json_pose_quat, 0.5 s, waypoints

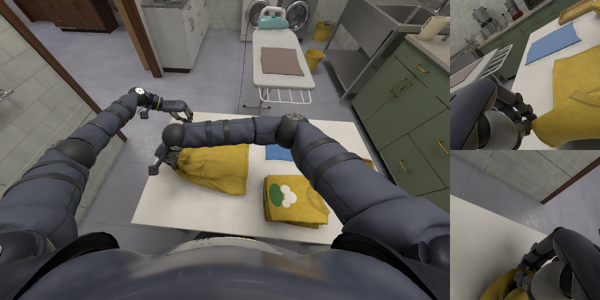R 396 204 96, -2 -16 -99, 40 90 -15, 0, tips 17 45 122, 19 60 126, 4 56 125, -13 51 122, -28 53 109. L 620 178 98, -3 -34 -94, -23 92 -32, 0, tips 14 -50 121, 24 -56 126, 4 -52 124, -13 -49 122, -28 -50 109. Base. Head 0 57. Camera 120 1 631, 54 0 -84, 0 -100 0
{"right": {"position": [0.396, 0.204, 0.096], "rotation": [0.005, 0.203, 0.976, -0.080], "gripper": 0.000, "thumb": [0.017, 0.045, 0.122], "index": [0.019, 0.060, 0.126], "middle": [0.004, 0.056, 0.125], "ring": [-0.013, 0.051, 0.122], "little": [-0.028, 0.053, 0.109]}, "left": {"position": [0.620, 0.178, 0.098], "rotation": [0.035, 0.109, -0.979, 0.170], "gripper": 0.000, "thumb": [0.014, -0.050, 0.121], "index": [0.024, -0.056, 0.126], "middle": [0.004, -0.052, 0.124], "ring": [-0.013, -0.049, 0.122], "little": [-0.028, -0.050, 0.109]}, "base": [0.000, 0.000, 0.000], "head": [0.001, 0.999]}

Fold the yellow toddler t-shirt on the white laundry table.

{"right": {"position": [0.398, 0.249, 0.056], "rotation": [0.010, 0.190, 0.978, -0.087], "thumb": [0.019, 0.067, 0.111], "index": [0.020, 0.040, 0.118], "middle": [0.004, 0.049, 0.121], "little": [-0.028, 0.055, 0.109]}, "left": {"position": [0.624, 0.219, 0.060], "rotation": [0.040, 0.118, -0.975, 0.182], "thumb": [0.019, -0.068, 0.111], "index": [0.020, -0.039, 0.118], "middle": [0.004, -0.047, 0.121], "little": [-0.028, -0.051, 0.109]}, "base": [0.000, 0.000, 0.001], "head": [-0.002, 0.999]}
